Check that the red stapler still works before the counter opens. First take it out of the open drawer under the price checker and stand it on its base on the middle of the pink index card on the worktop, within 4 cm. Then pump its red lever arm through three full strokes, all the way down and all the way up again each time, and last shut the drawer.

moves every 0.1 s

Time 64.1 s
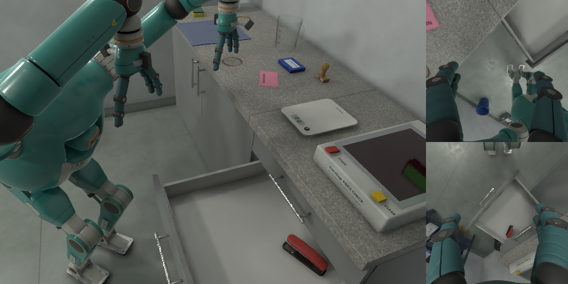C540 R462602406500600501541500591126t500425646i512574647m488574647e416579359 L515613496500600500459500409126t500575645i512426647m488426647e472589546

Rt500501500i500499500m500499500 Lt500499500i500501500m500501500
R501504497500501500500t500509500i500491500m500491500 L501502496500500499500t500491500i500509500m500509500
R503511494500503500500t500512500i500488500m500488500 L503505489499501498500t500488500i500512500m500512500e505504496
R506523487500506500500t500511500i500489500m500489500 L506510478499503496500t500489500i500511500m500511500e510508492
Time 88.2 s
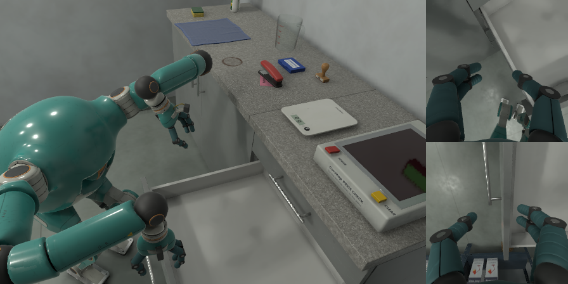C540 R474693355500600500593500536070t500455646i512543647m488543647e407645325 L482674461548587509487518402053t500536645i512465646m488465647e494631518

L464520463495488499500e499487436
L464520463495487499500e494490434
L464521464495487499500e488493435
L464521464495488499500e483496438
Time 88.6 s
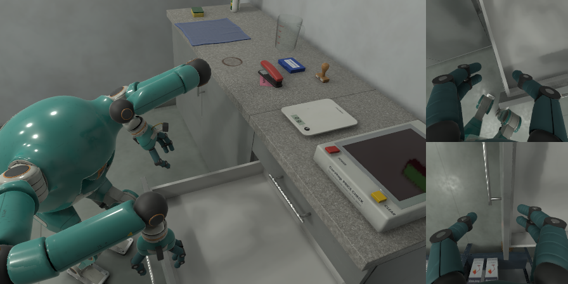C540 R474693355500600500593500536070t500455646i512543647m488543647e407644325 L467683445548587513506511401053t500536645i512465646m488465647e492626489

L464521464496488499500e479499440
L464521463495488499500e475502443
L465522464495488499500e473505448
L468526466495488499500
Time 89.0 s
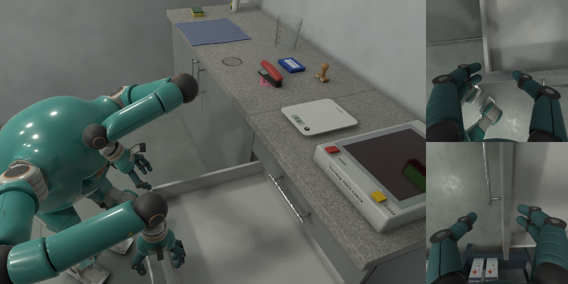C540 R474693355500600500593500536070t500455646i512543647m488543647e407645325 L451693429547586517525505403053t500536645i512465646m488465647e481627463

L471531468495489499500
L478539473497493499500
L487543480498497500500
L496538489
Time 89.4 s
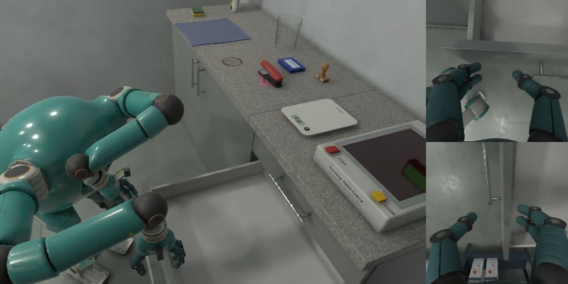C540 R474693355500600500593500536070t500455646i512543647m488543647e407645325 L442709417547586519536501407053t500536645i512465646m488465647e473636447

L502530497499500500500
L504521501
L503513501
L502505500
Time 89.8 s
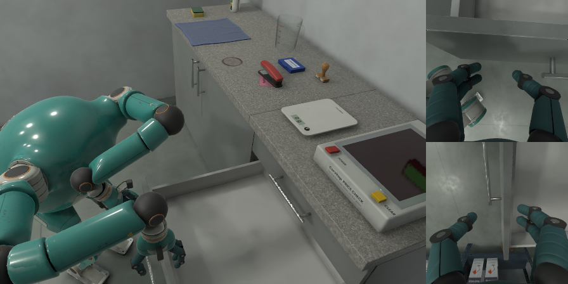C540 R474693355500600500593500536070t500455646i512543647m488543647e407645325 L443719416547587518536500407053t500536645i512465646m488465647e473642444

L501501500
hold
hold
L506500502
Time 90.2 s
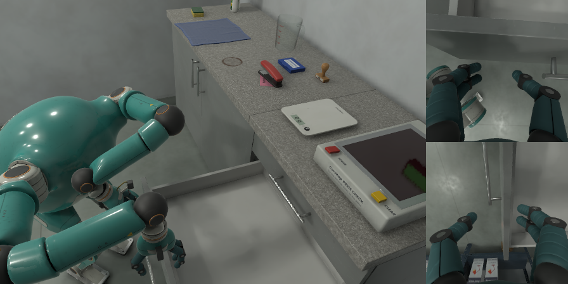C540 R474693355500600500593500536070t500455646i512543647m488543647e407645325 L443719416547587518536500407053t500536645i512465646m488465647e473642444

L512500505501500499500
L517500507501500498500
L520500508501500498500
L528500510501500497500e514495516
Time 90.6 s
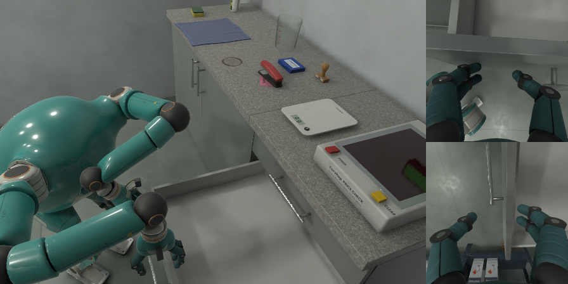C540 R474693355500600500593500536070t500455646i512543647m488543647e407645325 L450719419548585519537500407053t500536645i512465646m488465647e477641448

L540500514502500496500e518494522
L547499517502500495500e522494528
L549499518502500495500e520494529
L549500518502501494500e520496530
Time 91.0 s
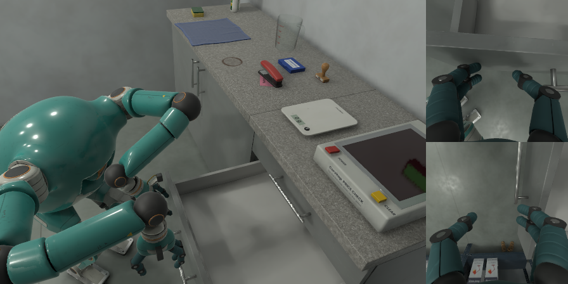C540 R474693355500600500593500536070t500455646i512543647m488543647e407645325 L470719427554582521537500407054t500536645i512465646m488465647e485639459

L550499518502501494500i500500501
L550499519503500494500
L550500519503500495500
L550500518502501495500
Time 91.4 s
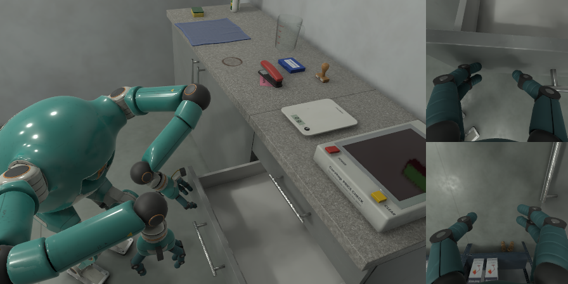C540 R474693355500600500593500536070t500455646i512543647m488543647e407645325 L490719435560577524537500407053t500536645i512466647m488465647e493639473

R500500500 L550499518502501494500
L550499519502500494500e509498529
L550499519502500494500e507498527
L551499518502501494500i500499500
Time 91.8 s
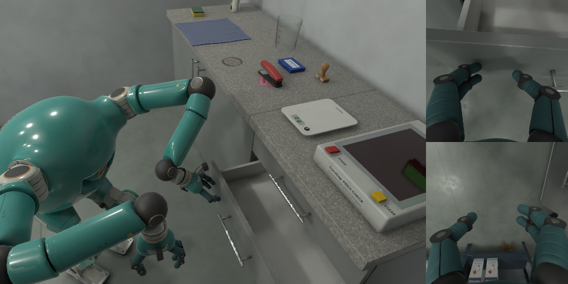C540 R474693355500600500593500536070t500455646i512543647m488543647e407645325 L511719443566571526537500407053t500536645i512466647m488465647e497639485

L551499518502501495500i500498500
L550499518502500495500
L549499518502500495500
L545500517502501496500e506510524
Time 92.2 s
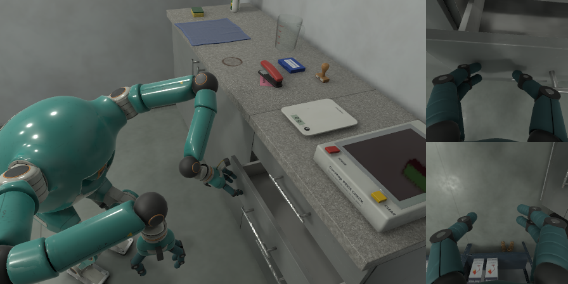C540 R474693355500600500593500536070t500455646i512543647m488543647e407645325 L531719451570566528537500407053t500536645i512465646m488465647e499640496

L541499515e505510523
L534499513e503507519
L529499511500500499500e502505515
L522499508e501503509
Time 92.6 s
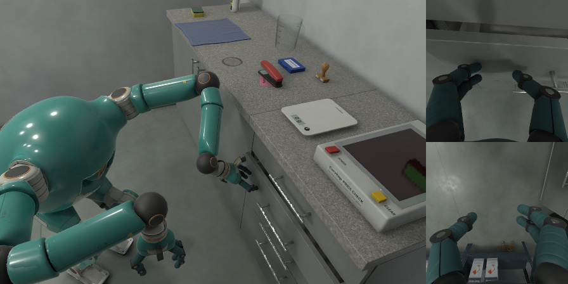C540 R474693355500600500593500536070t500455646i512543647m488543647e407645325 L545719456571565528537500407053t500536645i512466646m488465647e501644504

L517499506e500500505
L512500504
L508500503
hold
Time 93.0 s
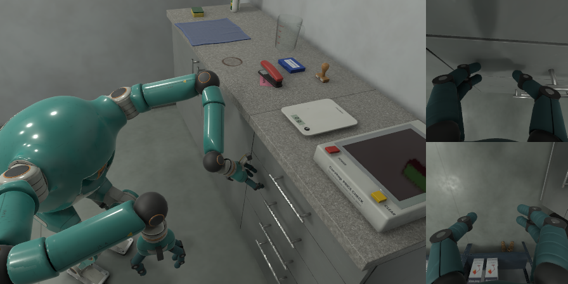C540 R474693355500600500593500536070t500455646i512543647m488543647e407644325 L549719458571565528537500407054t500536645i512464647m488465647e501644506

L501500500i500501500
hold
hold
L495498498t500504500i500496500m500496500
L488496495t500513500i500488500m500487500
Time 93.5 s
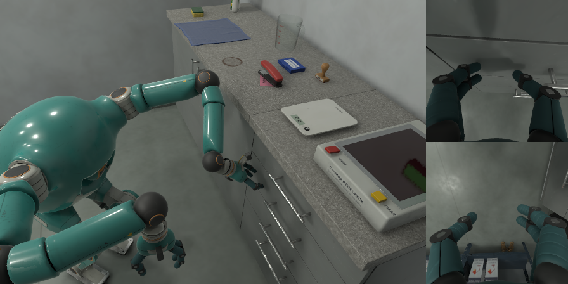C540 R474693355500600500593500536070t500455646i512543647m488543647e407644325 L548719457571564528536500407057t500538645i512463647m488463647e501644506

L479493492i500487500
L471491490
L467489488
L465488487
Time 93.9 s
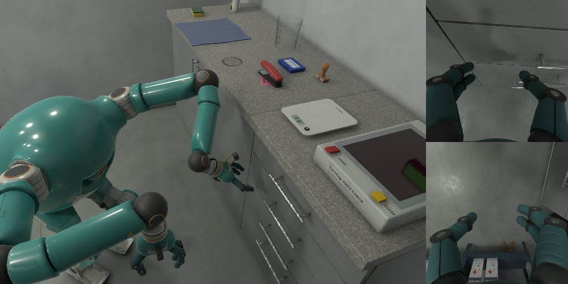C540 R474693355500600500593500536070t500455646i512543647m488543647e407644325 L535714452571564528536500407079t500548645i512452647m488453647e500641502

L468489488
L473491490e496492486
L481493492e496492488
L487496495
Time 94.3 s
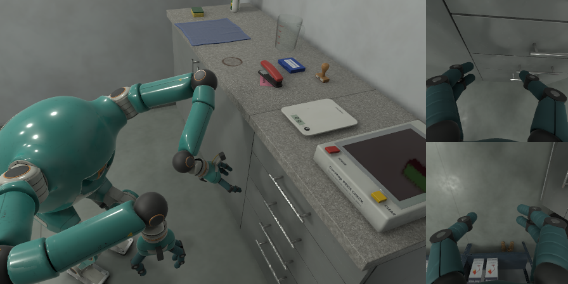C540 R474693355500600500593500536070t500455646i512543647m488543647e407645325 L525711448571564528536500407079t500549645i512452647m488452647e498638496

L494498498
hold
hold
L500500500
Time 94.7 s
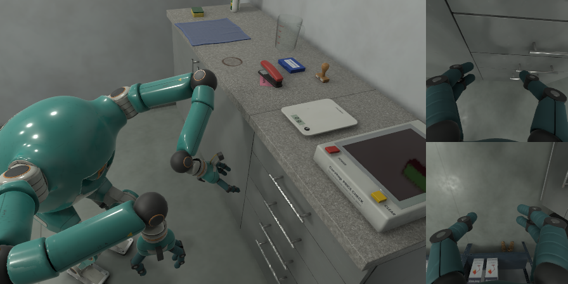C540 R474693355500600500593500536070t500455646i512543647m488543647e407645325 L524710448571564528536500407079t500549645i512452647m488452647e498637496

hold
hold
hold
hold
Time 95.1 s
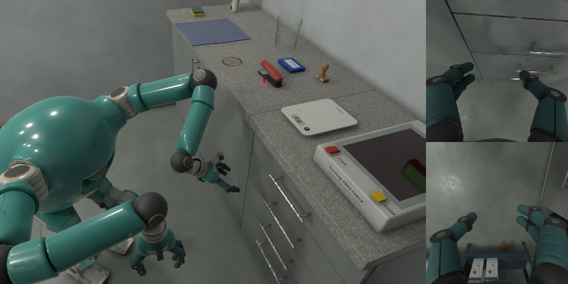C540 R474693355500600500593500536070t500455646i512543647m488543647e407645325 L524710448571564528536500407079t500549645i512452647m488452647e498637496

done
